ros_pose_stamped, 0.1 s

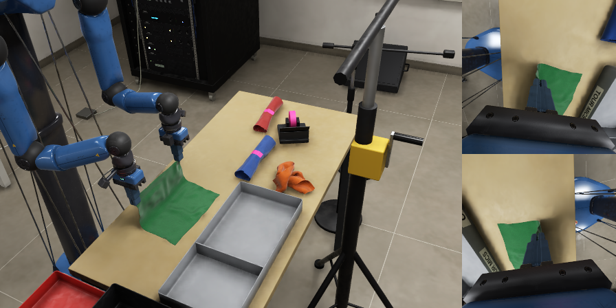R 403 -118 127, 5 0 -100, -100 2 -5, 2. L 407 138 127, 5 0 -100, 100 -3 5, 2. Base. Camera 1269 -955 1165, -40 69 -60, 88 47 -6
right_pose: {position: {x: 0.4031, y: -0.1175, z: 0.1269}, orientation: {x: -0.700, y: 0.714, z: -0.020, w: 0.017}}
right_gripper: {position: 0.0019}
left_pose: {position: {x: 0.4066, y: 0.1382, z: 0.1268}, orientation: {x: 0.716, y: 0.698, z: 0.018, w: 0.016}}
left_gripper: {position: 0.0019}
base: {forward: 0.0000, left: 0.0000, turn_left: 0.000}

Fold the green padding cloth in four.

right_pose: {position: {x: 0.4243, y: -0.1176, z: 0.1230}, orientation: {x: -0.697, y: 0.717, z: -0.004, w: 0.003}}
right_gripper: {position: 0.0000}
left_pose: {position: {x: 0.4302, y: 0.1381, z: 0.1228}, orientation: {x: 0.719, y: 0.695, z: 0.004, w: 0.004}}
left_gripper: {position: 0.0000}
